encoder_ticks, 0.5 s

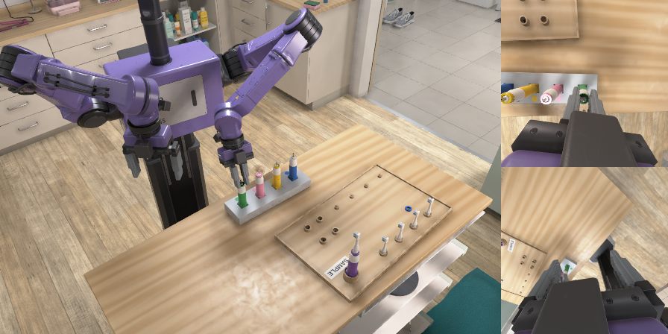R joints 152 28 46 94 109 104 -137, 474 -159 366, 0 0 -100, -57 -82 0, 94. L joints 134 30 49 136 -75 -65 115, 382 94 139, 31 -1 -95, -2 -100 0, 19. Torso joints 787. Base. Camera 1244 -270 1004, -69 32 -65, 46 89 -5
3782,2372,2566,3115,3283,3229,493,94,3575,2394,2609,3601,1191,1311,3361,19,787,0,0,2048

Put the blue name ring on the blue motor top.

3781,2372,2566,3115,3283,3229,492,94,3581,2397,2613,3601,1201,1307,3356,30,787,0,0,2048
